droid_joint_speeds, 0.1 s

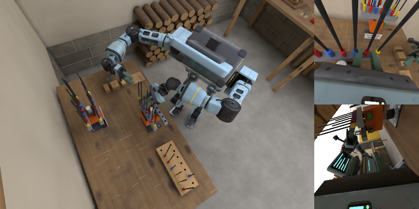R joints 119 75 -92 87 0 82 -9, 493 -322 937, -7 100 0, 0 0 -100, 44. L joints 148 6 -97 97 -121 57 73, 581 -142 983, 68 -46 -57, -56 -83 0, 24. Torso joints 264. Base. Camera 948 181 1876, -40 -25 -88, -63 78 7

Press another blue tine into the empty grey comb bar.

[0.00, 0.00, 0.00, -0.01, 0.00, 0.01, 0.00, 0.60, 0.18, 0.29, 0.15, 0.47, 0.15, 0.21, 0.08, 0.79, 0.000, 0.000, 0.000, 0.00]
